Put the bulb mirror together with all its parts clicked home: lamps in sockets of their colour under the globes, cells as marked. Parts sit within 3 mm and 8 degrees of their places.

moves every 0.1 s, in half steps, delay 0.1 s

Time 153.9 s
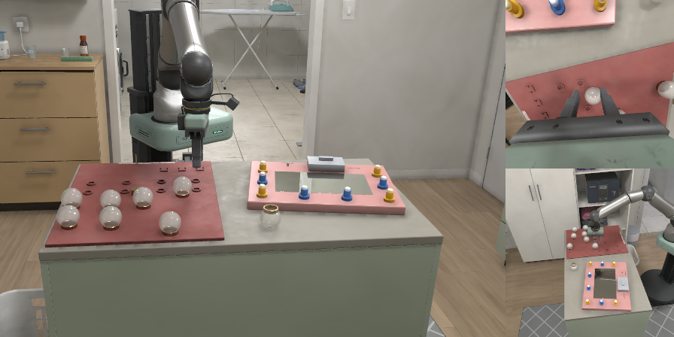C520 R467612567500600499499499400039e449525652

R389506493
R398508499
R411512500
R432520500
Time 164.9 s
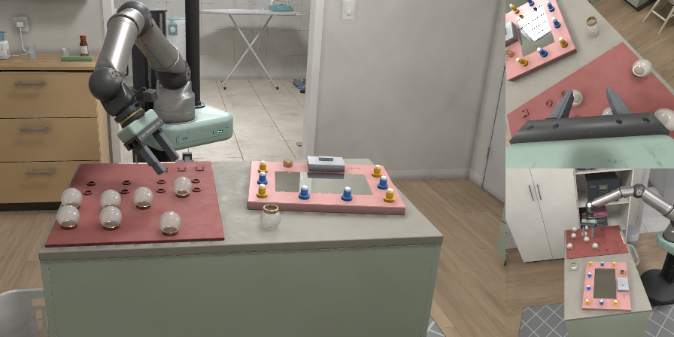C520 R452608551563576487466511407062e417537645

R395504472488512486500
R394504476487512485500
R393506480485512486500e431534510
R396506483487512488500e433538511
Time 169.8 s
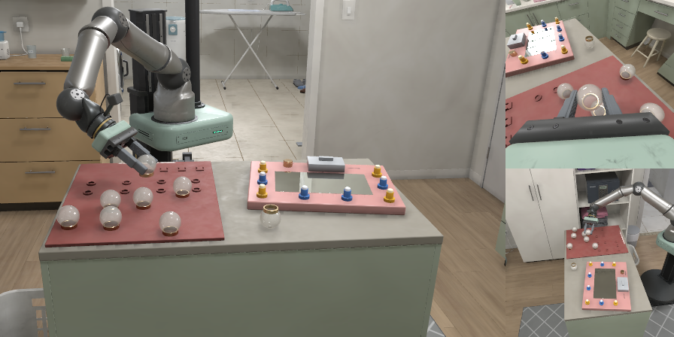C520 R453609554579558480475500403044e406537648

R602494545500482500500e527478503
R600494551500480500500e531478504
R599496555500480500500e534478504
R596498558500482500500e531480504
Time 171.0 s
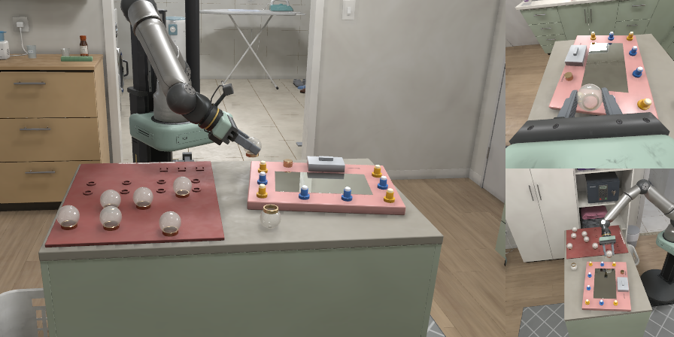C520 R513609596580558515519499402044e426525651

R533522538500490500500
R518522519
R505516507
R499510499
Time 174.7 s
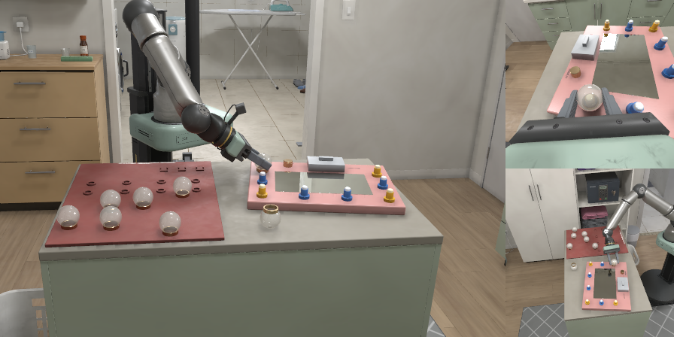C520 R517623601579558519523500403044e427533646

R500518500
R500522500
R501524501
R501522501
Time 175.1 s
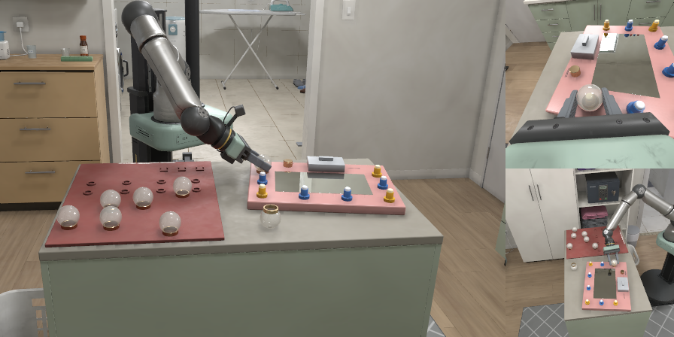C520 R517624601580557518523500403044e427534645

R501510501
R501498501
R501496501
hold
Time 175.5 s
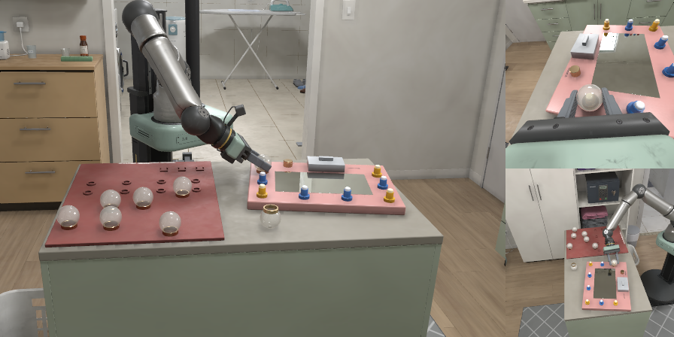C520 R517623601579558519523500403044e427533646

hold
hold
R500486500
R500472500
R500454497
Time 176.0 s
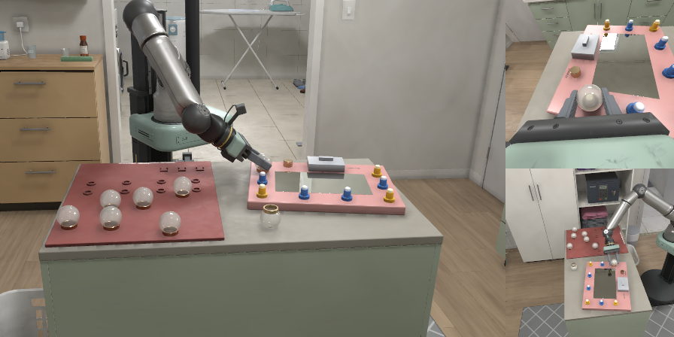C520 R517621601579558519523500403044e428531647

R501446487
R498452460
R499468434
R498486425
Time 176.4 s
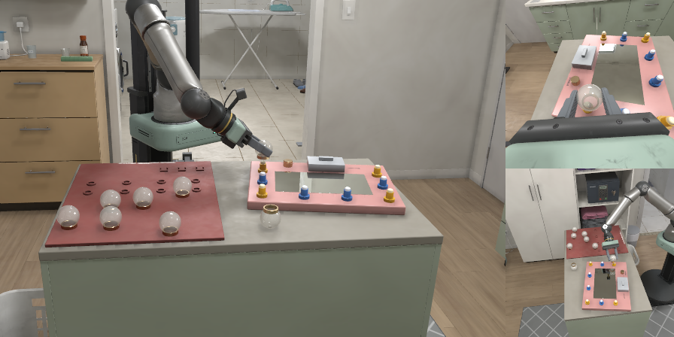C520 R517611595579558519523500403044e430529648

R498500431
R499514448500500500500
R500524467
R498522485
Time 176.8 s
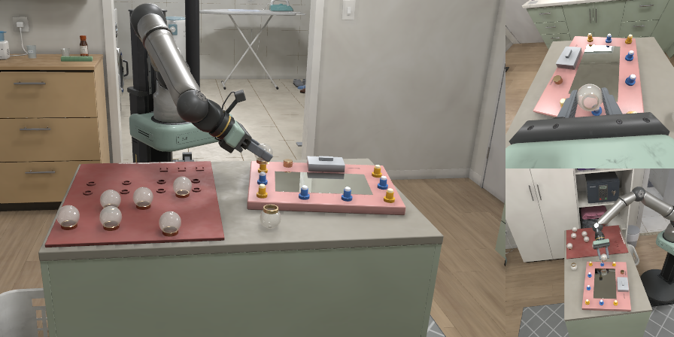C520 R517612582579558520524500403044e434538642

R498514496
R500508500
hold
hold
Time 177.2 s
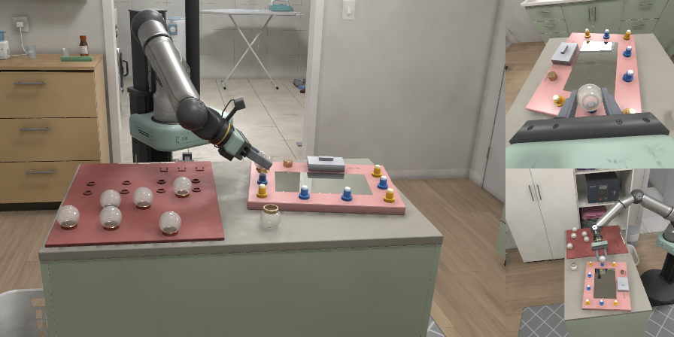C520 R517614580579558519523500403044e434539641

hold
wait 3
R500512500
R501524499
R501530499
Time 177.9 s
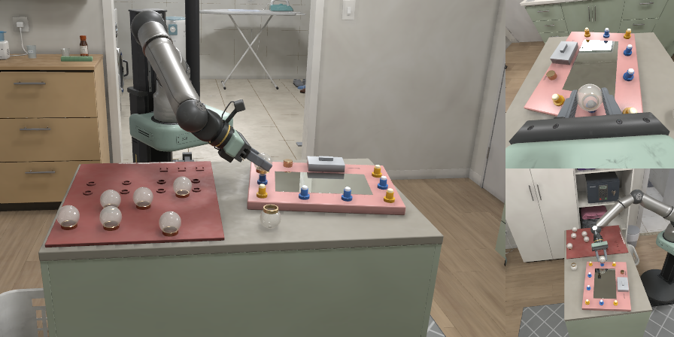C520 R517617580579558519523500403044e434541640

R500530500
R500526500e491516492
R500516500
R499508501
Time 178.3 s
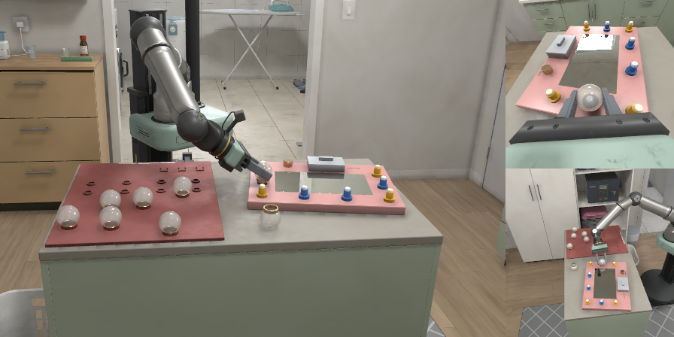C520 R517622580579558519523500403044e433544638

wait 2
R499506499
R500504497
R501504499
R501504501
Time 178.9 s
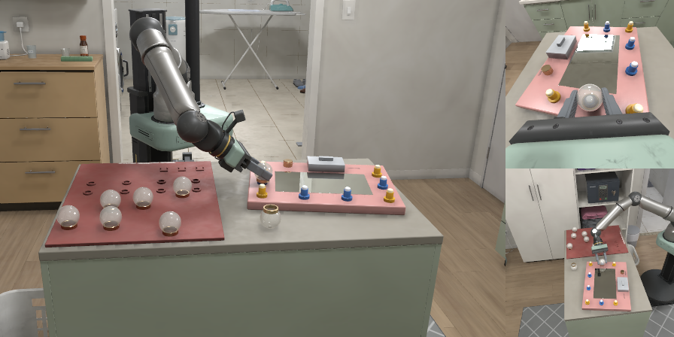C520 R517622580579558520524501403044e433544638

R500502503
R499504504
R496504502
R496502499
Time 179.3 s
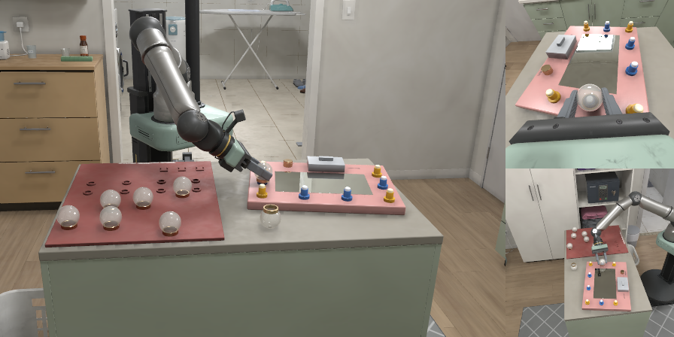C520 R517622580579558519523500403044e433544639

R497504497500500500500
R503502497
R501502499
R500502500
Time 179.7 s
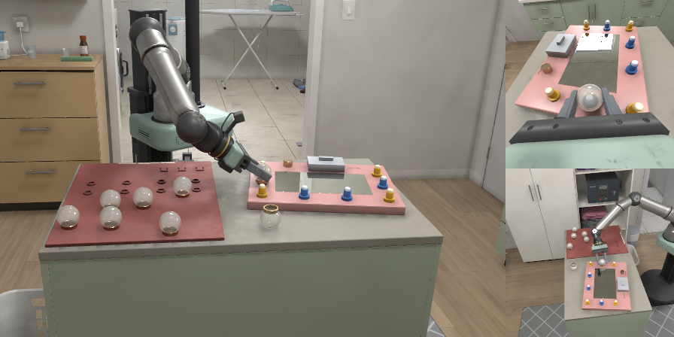C520 R517622580579558519524500403044e433544638

R500502500
hold
hold
R500508500
R500516500
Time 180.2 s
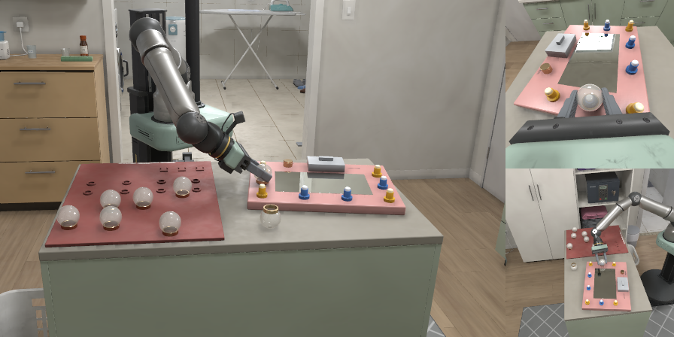C520 R517623580579558519523500403044e433545638

R500520500
R500524500
R500526500
R501524501
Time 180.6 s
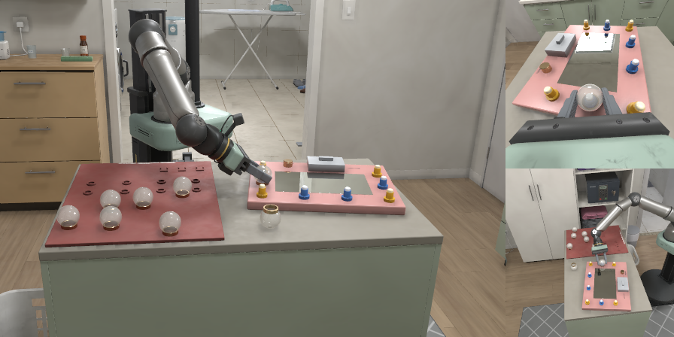C520 R517624580580557519523500403044e432545638

R501512501
R501500501
R501498501
hold
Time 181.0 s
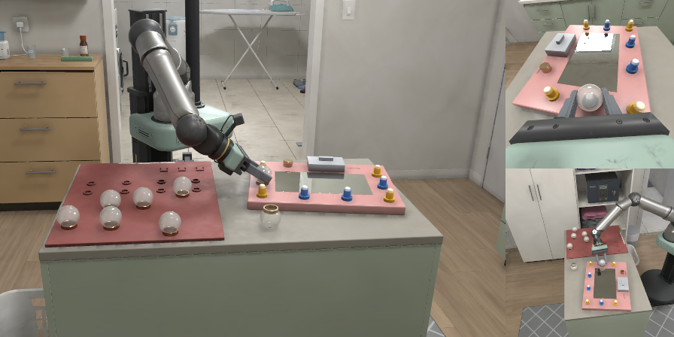C520 R517624580580557519523500403044e433545638

R500498500
hold
R500496500
R500482500
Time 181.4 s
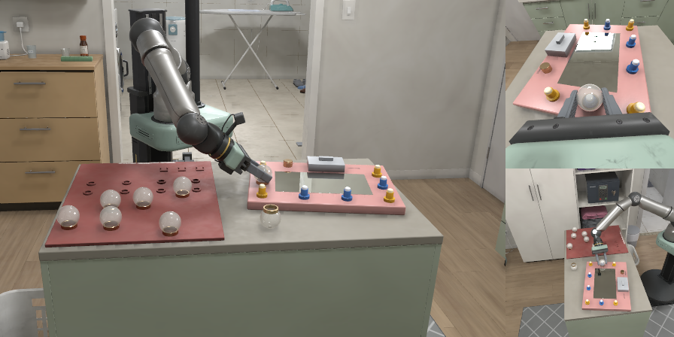C520 R517623580579558519523500403044e433544638

R501464499
R508450494501502501500
R525444485500506503500
R555452467499512504500
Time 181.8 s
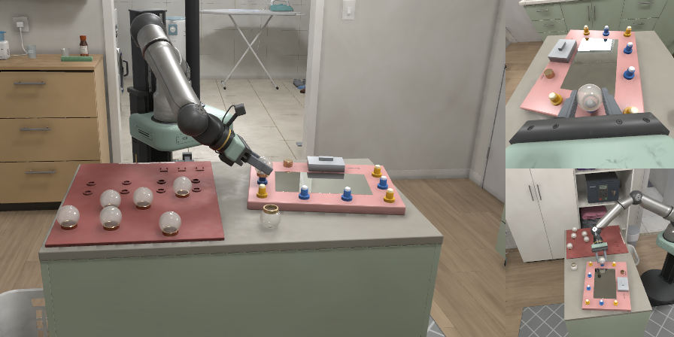C520 R518614579579558518522500402044e435539641

R581466450499518507500
R597480445500524506500
R603490448497526503500
R605498450497524500500
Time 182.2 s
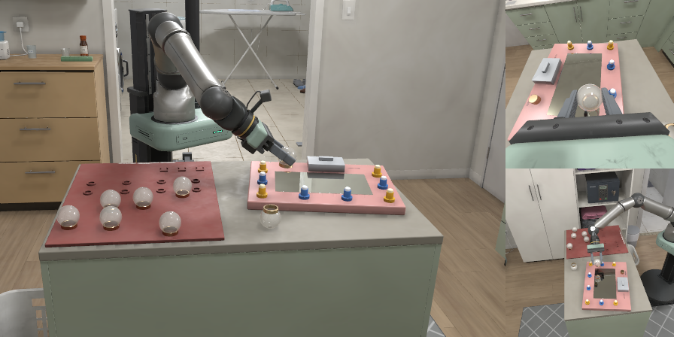C520 R536608569578562507508501400044e451543640

R606502456497524497500
R600508462498524496500
R591514469498520493500
R571524476498514493500
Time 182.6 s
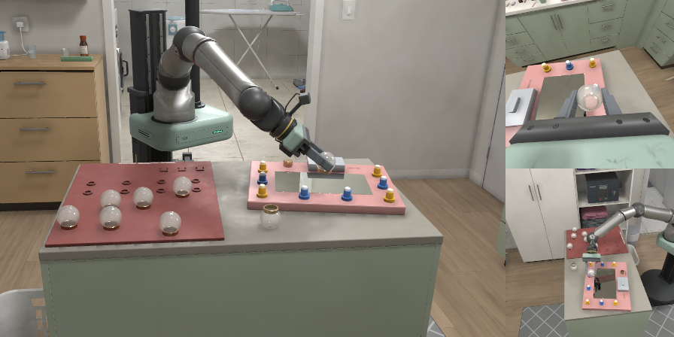C520 R559608560579560493491500400044e468554639

R547530484500512494500
R524526492
R507520498
R499512499
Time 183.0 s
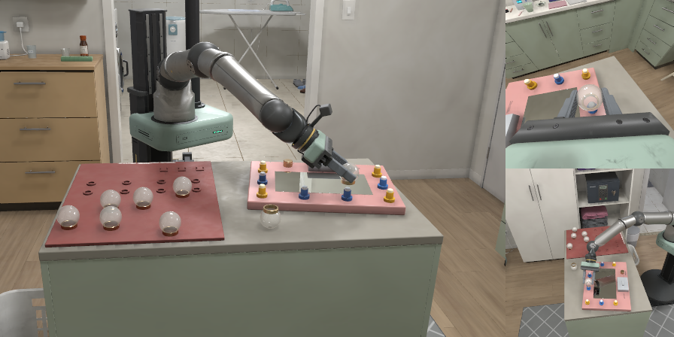C520 R568613557581558487485500401044e472561639

hold
hold
hold
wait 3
R501512501
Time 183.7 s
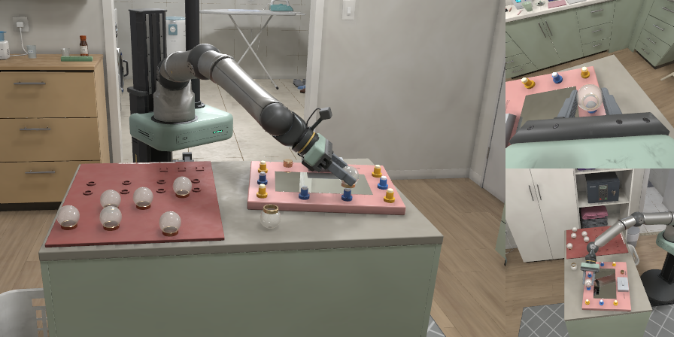C520 R568615557581558487485500401044e472561638

R501524501
R501530499
R499528499
R500524500
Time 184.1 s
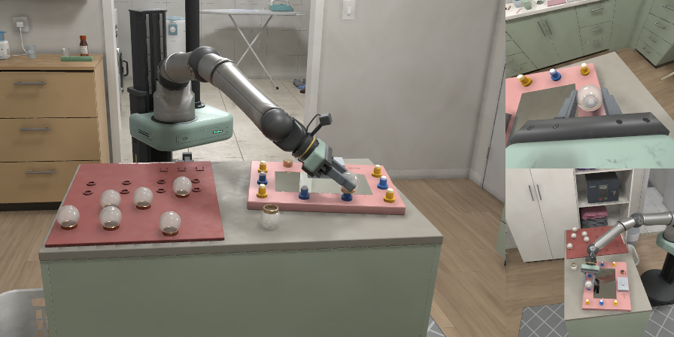C520 R568620557581558487485500401044e473564638

R500516500
R501508501
hold
R500500500
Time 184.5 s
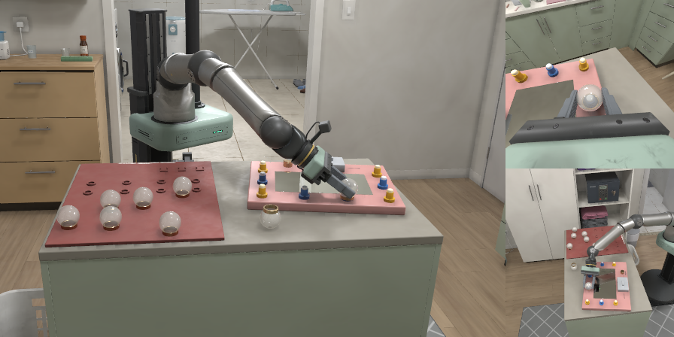C520 R568623557581558487485500401044e473565637

hold
hold
R500510500
R500518500
R501522501
